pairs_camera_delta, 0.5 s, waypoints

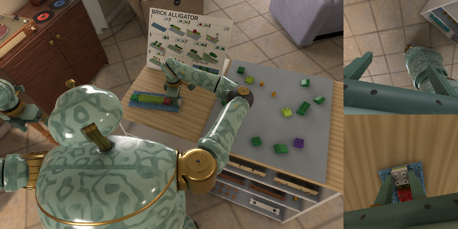R 24 -68 1047, 11 55 83, -23 82 -52, 31. L -503 52 834, 11 56 82, 99 -2 -11, 110. Base. Camera 857, -11 -56 -82

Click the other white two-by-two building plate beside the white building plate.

R: position x=+1 y=+1 z=+2 rotation rx=-0.1 ry=+0.0 rz=+0.1 grip=+15 | L: position x=+0 y=+0 z=+0 | base forward=+0 left=+0 turn_left=+0.0
